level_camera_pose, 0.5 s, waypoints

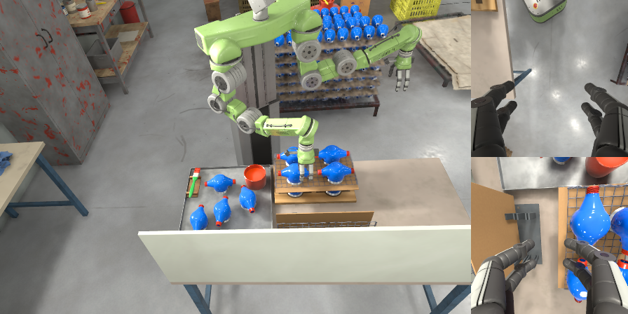R 171 1132 925, -1 99 -11, 4 11 99, 46, tips 18 -31 146, 18 31 147, -18 30 146, -18 -31 147. L 708 1053 1421, 0 100 -1, 5 1 100, 111, tips 18 64 147, 18 -64 146, -18 -64 147, -18 64 147. Base. Camera 1396, -9 73 68, 99 12 0
R543783481499599489504511599046t500500500i500500500m500500500r500500500 L677763605500600499505501600111t500500500i500500500m500500500r500500500 B500500500

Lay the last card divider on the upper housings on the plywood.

R556782434500600500504500600040t500502500i500497500m500497500r500503500 L677763605500600499505501600112
